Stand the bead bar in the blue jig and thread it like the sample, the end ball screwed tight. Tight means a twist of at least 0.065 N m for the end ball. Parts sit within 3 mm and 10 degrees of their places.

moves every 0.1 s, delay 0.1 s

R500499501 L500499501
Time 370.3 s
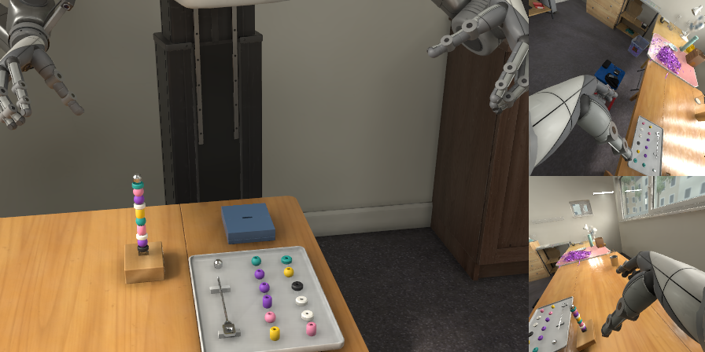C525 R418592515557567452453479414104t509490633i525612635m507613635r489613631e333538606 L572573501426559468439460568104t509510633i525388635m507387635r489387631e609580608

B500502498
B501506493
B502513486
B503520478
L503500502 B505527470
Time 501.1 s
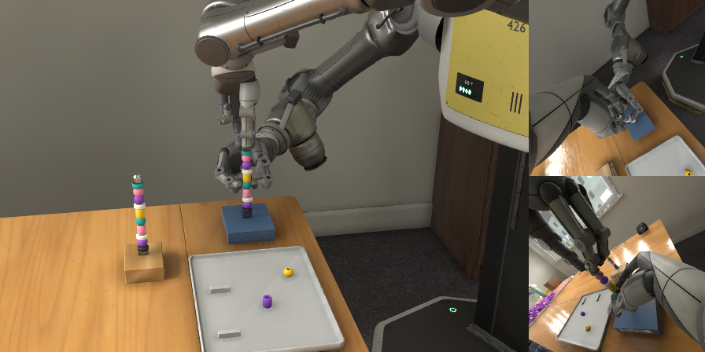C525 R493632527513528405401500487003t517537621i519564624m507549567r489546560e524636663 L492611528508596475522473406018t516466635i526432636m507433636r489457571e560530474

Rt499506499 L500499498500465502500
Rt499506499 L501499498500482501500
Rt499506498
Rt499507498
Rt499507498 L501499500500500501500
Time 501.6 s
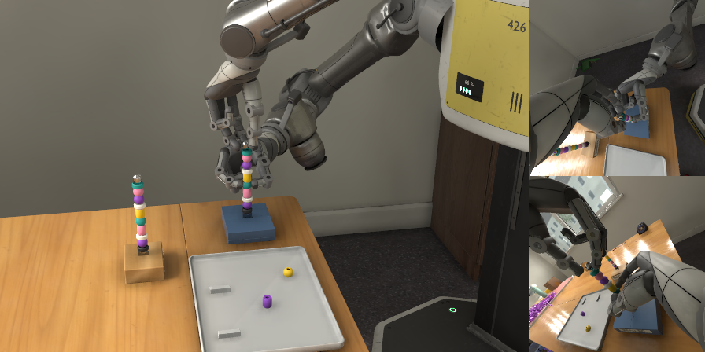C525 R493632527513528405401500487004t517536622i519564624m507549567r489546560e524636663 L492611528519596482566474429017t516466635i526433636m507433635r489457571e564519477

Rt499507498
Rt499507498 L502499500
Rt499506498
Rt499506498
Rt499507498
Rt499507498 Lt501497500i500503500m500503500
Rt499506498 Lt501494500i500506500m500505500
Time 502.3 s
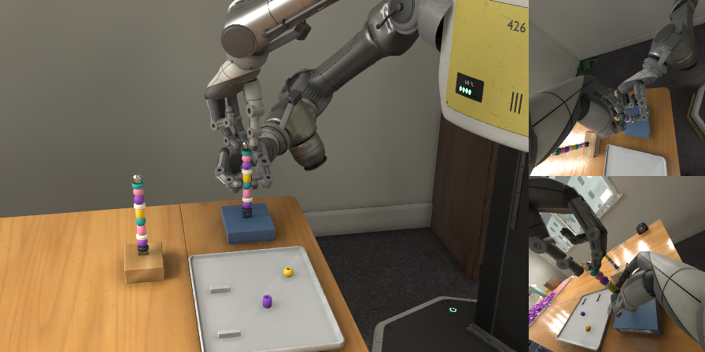C525 R493632527513528405401500487003t517537622i519564624m507549567r489546560e524636663 L492611528518597482566474429016t516466635i526433636m507433635r489457571e564519477

Rt499506498 Lm500505500
Rt499506498 Lt501495500i500506500m500505500
Rt499507498 Lt500498499i499502499m500501499
Rt499507498 Lt501493498i499503499m500502499r500500499
Rt498507498 Lt501489496i498504498m500504498r500500497
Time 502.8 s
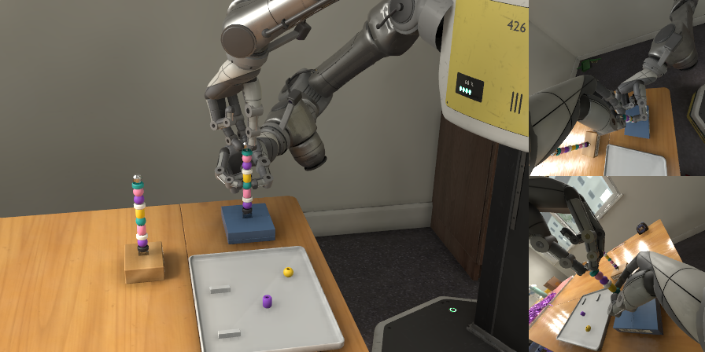C525 R493632527513528405401500487003t517537622i519564624m507549567r489546560e524636663 L492611528518597482566474429008t516462635i526439636m507438636r489457571e564519477

Rt498506498 Lt501487496i499506498m500506498
Rt498506498 L501499500500504500500t501488496m500506497r500500497
Rt498507498 L502499501500516500500t501489496i499507497r500500497
Rt498507498 L503499501500531500500t501489496r500500497
Rt498507498 L503499501500546500500t501489497i498506498r500500497e486533493
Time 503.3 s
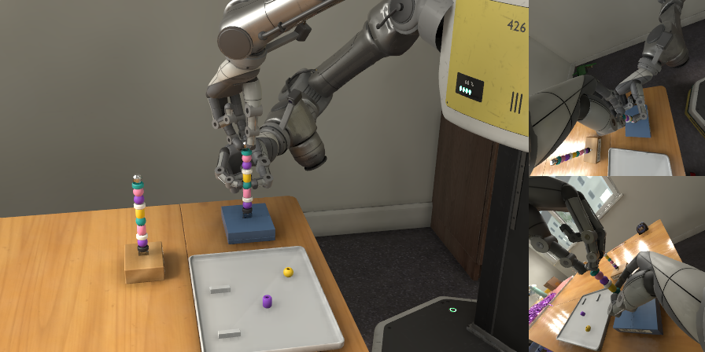C525 R493632527513528405401500487003t517537622i519564624m507549567r489546560e524636663 L492611528513597478548474416006t517460634i526439635m507439635r489456566e563524474

Rt498507498 L503499501500556500500t501488496r500499497
Rt498507498 L503499501500561500500t501488496r500499497
Rt498506498 L504499500500562499500t501488496r500499497
Rt498506498 L504499499500562499500t501489497i499507498
Rt498507498 L504499499500562499500t501489497r500499498
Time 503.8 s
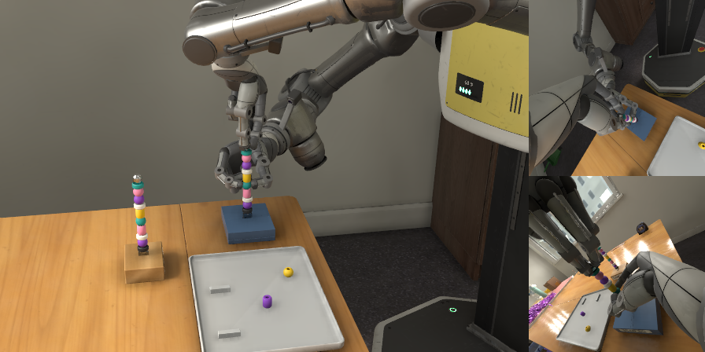C525 R493632527513528405401500487004t517537622i519564624m507549567r489546560e524636663 L492611528490597476461474412006t517460634i526438636m507439635r489455562e556536476

Rt498507498 L503499499499561500500t501489497
Rt498507498 L503499498499561500500t501488496r500498499e490502529
Rt498507498 L503499498499561500500t501488496
Rt498507498 L502499497499562500500t501488496m499505498
Rt498507498 L502499497499562500500t501488496
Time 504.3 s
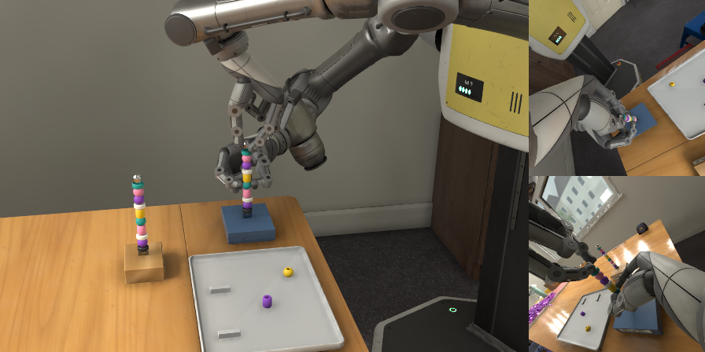C525 R493632527513528405401500487003t517537622i519564624m507549567r489546560e524636663 L493611528474597499404474494005t517460634i526439636m507439635r489453560e551540488

Rt498507497 L501499497499562500500t501489496
Rt498507497 L500499498499562501500t500489496
Rt498507497 L500499498499562501500t500489496e506483500
Rt498506498 L500499498499562501500t500489496
Rt498506498 L499499498499562501500t500489496
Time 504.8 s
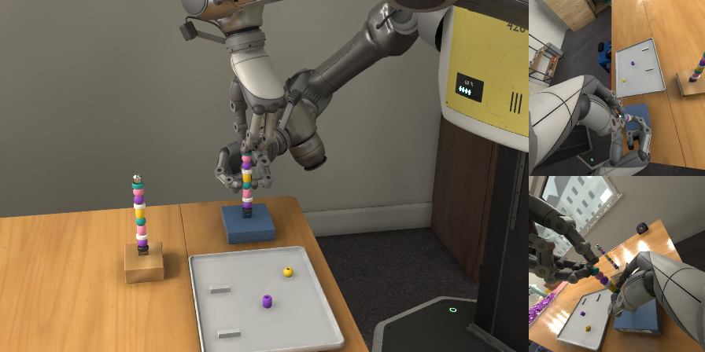C525 R493632527513528405401500487003t517537622i519564624m507549567r489546560e524636663 L493611528487596523452474584005t517460634i526439636m506439635r489453560e552534490

Rt498506498 L499499499500561501500t500489497
Rt498506498 L499499500500561500500t500488497
Rt498507498 L499499500500562500500t500488497e510497475
Rt498507498 L499499501500562501500t500488496
Rt498507498 L499499501501562501500t500488496
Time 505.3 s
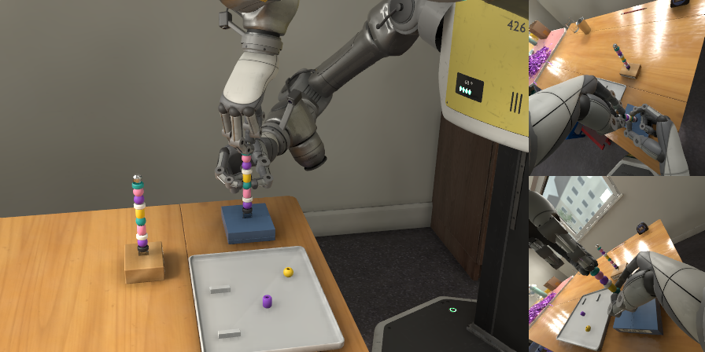C525 R493632527513528405401500487004t517536622i519564624m507549567r489546560e524636663 L493611528514597522553474581005t517460635i526439636m506439635r489453560e557529481

Rt498507498 L500499501501561500500t500489496
Rt498507498 L500499502501562500500t500489496m500504498
Rt498507498 L500499502501559501500t500489496
Rt498507498 L501499502501550501500t500489496
Rt498507498 L501499501501537501500t500489496
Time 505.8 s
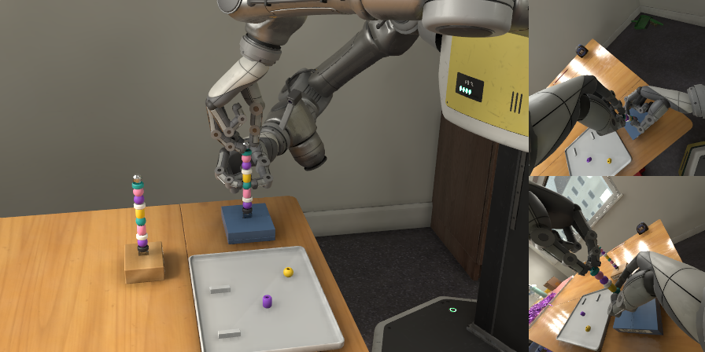C525 R493632527513528405401500487004t517537622i519564624m507549567r489546560e524636663 L492611528526597498596474492005t517460634i526439636m506439635r489453560e562538465

Rt498507498 L501499501501520500500t500489496
Rt498507498 Lt499489496
Rt498507498 Lt499489497
Rt498507498 Lt499489497
Rt498507498 Lt499493498i499504498m500503499
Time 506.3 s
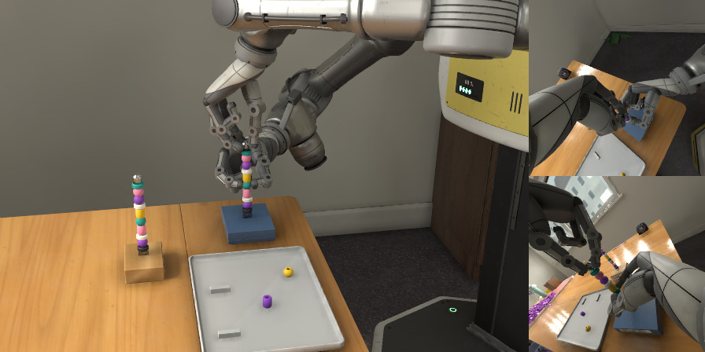C525 R493632527513528405401500487003t517537622i519564624m507549567r489546560e524636663 L492611528525597492591474468005t517460634i526439636m506439635r489453560e562544461

Rt498507498 L502499499500498500500t500498500i500501500m500501500
Rt497507498 L502499499500494500500t500500499i500499500m500499500e500495502
Rt497507497 L501499499500485500500t500500499
Rt497507497 L501499499500473500500t500500499i500499500m500499500
Rt497507497 L502499499500457500500t500501500i500499500m500499500
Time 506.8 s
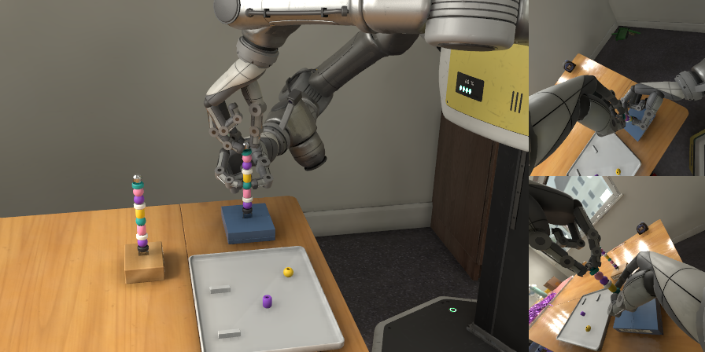C525 R493632527513528405401500487003t517537622i519564624m507549567r489546560e525636663 L492611528526597496595474482008t517462634i526438636m506437635r489453560e562541462

Rt497506498 L502499498500445500500t499503500i500496500m500496500
Rt497506498 L502499498500439500500t499504500i500495500m500495500e493475532
Rt497506498 L503499498499438500500t500502500i500497500
Rt497507498 L503499498499438500500i500498500m500499500r500502504
Rt497507498 L504499499499438500500i499500500r500501505
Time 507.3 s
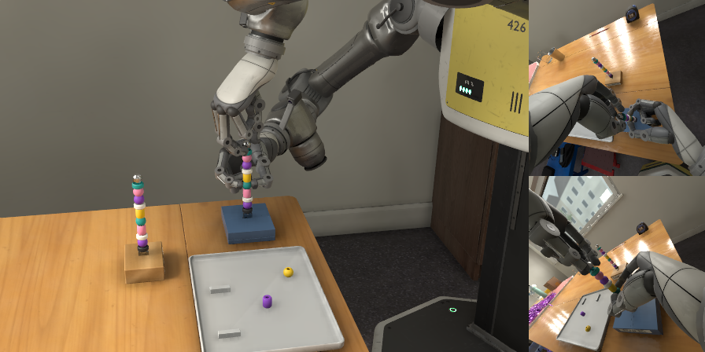C525 R493632527513528405401500487004t517536622i519564624m507549567r489546560e524636663 L493611528517596520567473570017t516465634i526433636m506433635r489453560e560530474

Rt497507498 L504499499499438500500r500501506
Rt497507498 L504499500499438499500r500501506
Rt497507498 L504499501499438499500t500501500r500501505e487511526
Rt497507498 L504500502500438499500r500502504e489514520
Rt497507498 L504500502500439500500e489517515
